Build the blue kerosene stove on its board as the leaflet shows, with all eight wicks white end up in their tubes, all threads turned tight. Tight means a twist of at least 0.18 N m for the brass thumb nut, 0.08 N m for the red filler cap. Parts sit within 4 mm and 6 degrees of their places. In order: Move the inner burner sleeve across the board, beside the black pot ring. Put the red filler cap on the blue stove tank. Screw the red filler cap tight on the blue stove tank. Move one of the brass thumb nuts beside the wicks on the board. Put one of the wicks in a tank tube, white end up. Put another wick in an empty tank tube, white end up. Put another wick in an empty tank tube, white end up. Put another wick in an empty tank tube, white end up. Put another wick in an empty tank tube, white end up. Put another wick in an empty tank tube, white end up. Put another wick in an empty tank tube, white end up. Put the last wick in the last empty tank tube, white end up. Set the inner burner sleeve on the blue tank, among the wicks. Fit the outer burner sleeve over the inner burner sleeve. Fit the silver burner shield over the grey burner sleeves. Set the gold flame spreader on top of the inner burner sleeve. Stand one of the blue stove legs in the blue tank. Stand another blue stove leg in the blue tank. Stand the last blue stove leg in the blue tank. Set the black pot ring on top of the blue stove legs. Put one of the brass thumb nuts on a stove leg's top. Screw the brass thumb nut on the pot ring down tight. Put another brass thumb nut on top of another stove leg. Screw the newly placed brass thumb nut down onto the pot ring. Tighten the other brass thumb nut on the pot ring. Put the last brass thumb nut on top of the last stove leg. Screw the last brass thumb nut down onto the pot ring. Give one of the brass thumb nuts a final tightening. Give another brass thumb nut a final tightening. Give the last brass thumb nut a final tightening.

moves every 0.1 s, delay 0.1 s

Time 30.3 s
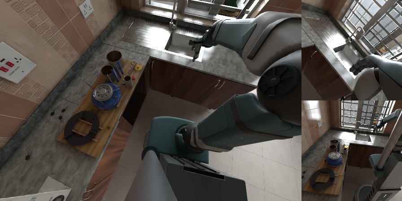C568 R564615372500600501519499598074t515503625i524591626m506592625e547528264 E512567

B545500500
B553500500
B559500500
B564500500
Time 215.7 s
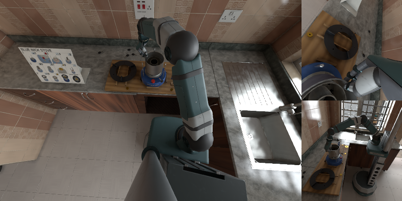C568 R489647402544590497423539550000t515540624i525552625m506552624e521558314 E512567

R501512500
hold
R501501500
hold
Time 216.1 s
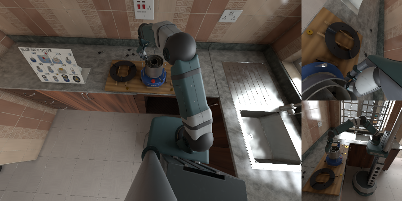C568 R489653402544590497423539551000t516540624i525552625m506552625e520560316 E512567

hold
R500500500500500500500t501508497i499497499m500498499
Rt500501500i500500501m500500501
R500500501t500498500i500502500m500502500
R500499501t500496500i500505500m500505500
R501492500t500496499i501507500m500505499
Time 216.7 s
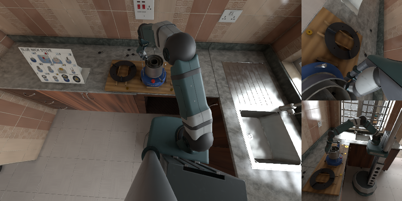C568 R488653402544590497423539551000t516538624i525553626m507553625e520560316 E512567

R503484499500501500500t500497500i500504500m500504500
R509479496500504501500i500503499m500503500
R516478494501506502500i499501499
R519484494501507502500m500502500
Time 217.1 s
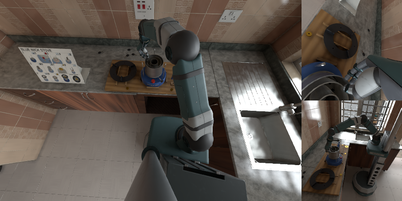C568 R491646401543590496425538553009t516535624i525559625m507558625e521558314 E512567

R517491494501506502500t499500500i499501500
R510497496500504501500t499499500
hold
hold
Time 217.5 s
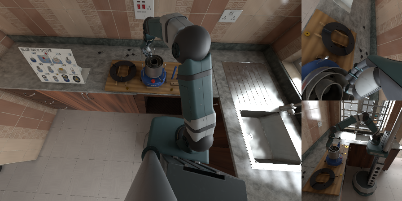C568 R496643399541591494428536559010t515534624i524560625m507560625e525552310 E512567

hold
R509495498500501500500t500492500i500507500m500508500
R518490495500503500500
R529486492500506501500
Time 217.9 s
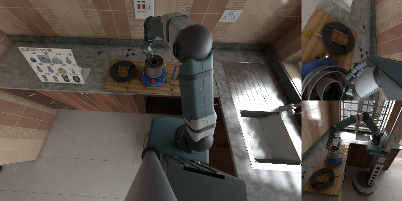C568 R498641398541591494429536560018t515531624i524563625m507563625e526551309 E512567

R538486488501509501500
R545493485501512502500
R548502483502515503500
R547510484502518504500
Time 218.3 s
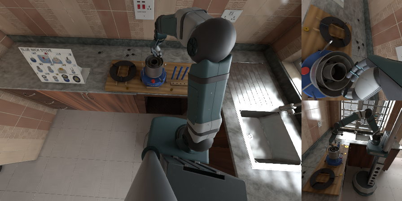C568 R514638393537592489437533570026t515526624i524567625m507568625e533544303 E512567

R543515484503518504500
R540518485503518504500
R540518485503518504500
R540518485503518504500
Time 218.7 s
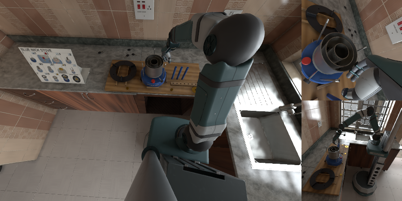C568 R531644386527595485456526586026t515526624i524567625m507568625e540539297 E512567

R539518484504517504500
R539517485504517504500
R539517485504518504500
R538517485504518504500
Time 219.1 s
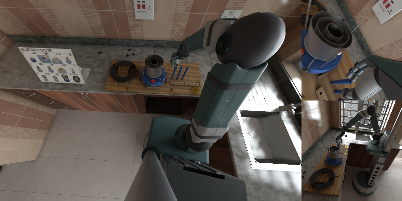C568 R546652379517597484479519596026t515526624i524567625m507568625e545537294 E512567

R538517485504517504500
R538516485504517504500
R537517485504517504500
R537517484504517504500
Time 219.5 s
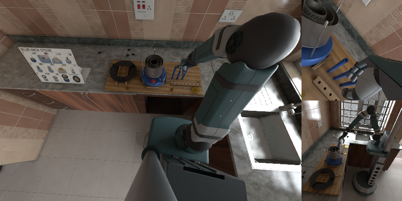C568 R561659373507599487503513599026t515526624i524567625m507568625e550537293 E512567

R537517484504518504500
R537516484505518504500
R537516484505517503500
R537516485505517503500
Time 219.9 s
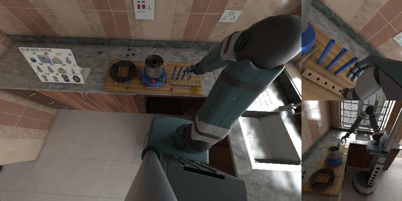C568 R575666367498600493528507596026t515526624i524567625m507568625e556538294 E512567

R536517485505517503500
R536518483505517503500
R535520483505516503500
R531526482504515503500
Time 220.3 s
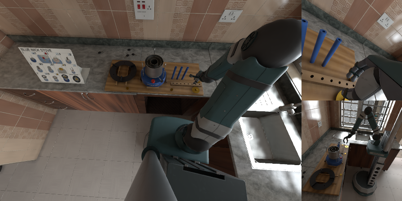C568 R589673361492600502551502586026t515526624i524567625m507568625e564541296 E512567

R526531483504512502500
R517528486502508501500
R509520491501504500500
R504511495
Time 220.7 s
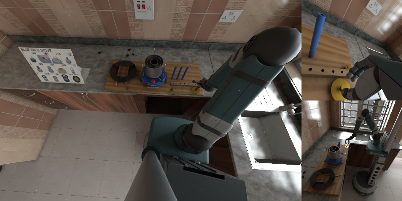C568 R597685355490599507563501577026t515526624i524567625m507568625e572548302 E512567

hold
hold
hold
R501505501
R501511502
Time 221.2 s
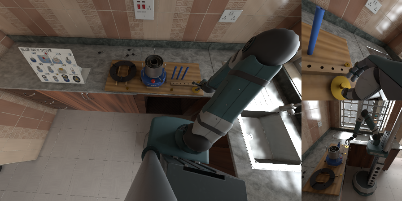C568 R598687354491599508564500577026t515526624i524567625m507568625e575551304 E512567

R502516503
R502518504
R503516504
R502513503
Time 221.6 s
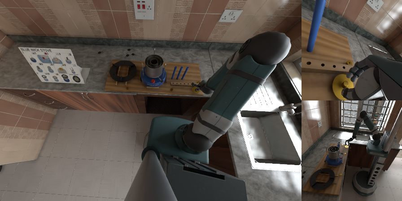C568 R598693355491599508564500577026t515526624i524567625m507568625e577555308 E512567

R501507502
hold
R500500500
hold
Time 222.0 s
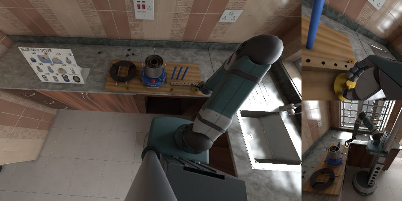C568 R599696356491599508564500577026t515526624i524567625m507568625e578558310 E512567

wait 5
Rt500504500i500496500m500496500
hold
Ri500496500
Rt500503500i500496500m500496500
Rt500503500i500496500m500496500
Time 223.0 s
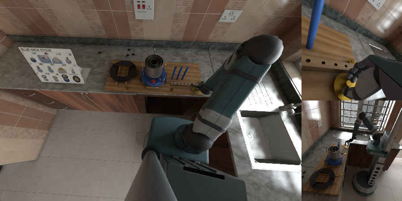C568 R599696356491599508564500577019t515530624i524563625m507564625e578558310 E512567

Rt500503500i500496500m500496500
Rt500503500i500496500m500496500
Rt500503500i500496500m500496500
Rt500499500i500497500m500496500
